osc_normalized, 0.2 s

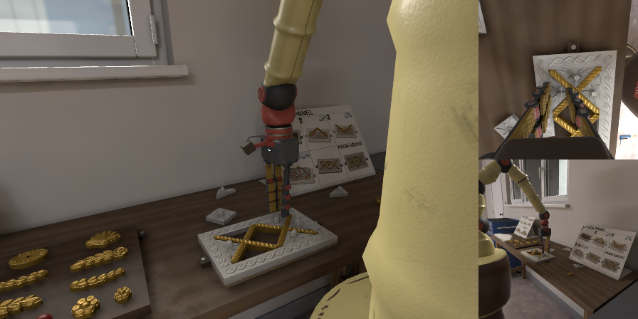R 476 -35 865, 0 -2 -100, -100 -7 0, 28. Base. Camera -51 256 1160, 91 -32 -27, -35 -94 -5

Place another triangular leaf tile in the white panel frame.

[0.081, -0.220, 0.053, 0.013, -0.004, 0.074, 0.57, 0.000, 0.000, 0.000]
